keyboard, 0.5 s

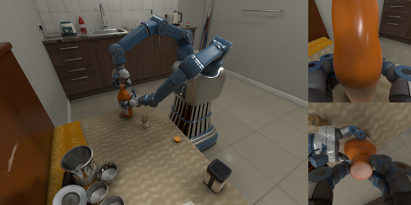R -209 429 816, 0 100 1, -96 -1 28, 28, tips 0 -25 115, 16 25 116, -16 25 116. L -199 553 812, -89 28 36, 37 0 93, 53, tips 0 39 115, 15 -37 117, -15 -37 117. Camera 681, -1 57 82, 100 1 0

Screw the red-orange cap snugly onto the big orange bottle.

R> a1 f1 s2 e50 j1 x15 index -2 1 0 L> x15
